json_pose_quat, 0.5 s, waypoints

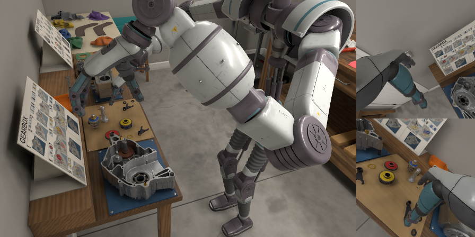R 611 -370 75, 2 5 -100, 97 25 4, 84, tips 22 -13 152, 22 128 153, 9 54 93. L 729 302 521, 0 0 -100, -100 0 0, 119, tips 22 14 152, 30 -130 154, 6 -130 154. Base. Camera 773 870 895, -29 -74 -61, -94 35 3
{"right": {"position": [0.611, -0.370, 0.075], "rotation": [0.005, -0.613, -0.790, -0.026], "gripper": 0.084, "thumb": [0.022, -0.013, 0.152], "index": [0.022, 0.128, 0.153], "middle": [0.009, 0.054, 0.093]}, "left": {"position": [0.729, 0.302, 0.521], "rotation": [0.003, 0.707, -0.707, 0.000], "gripper": 0.119, "thumb": [0.022, 0.014, 0.152], "index": [0.030, -0.130, 0.154], "middle": [0.006, -0.130, 0.154]}, "base": [0.000, 0.000, 0.000]}

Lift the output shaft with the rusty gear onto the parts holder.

{"right": {"position": [0.611, -0.368, 0.101], "gripper": 0.070, "thumb": [0.022, -0.001, 0.153], "index": [0.022, 0.122, 0.155]}}
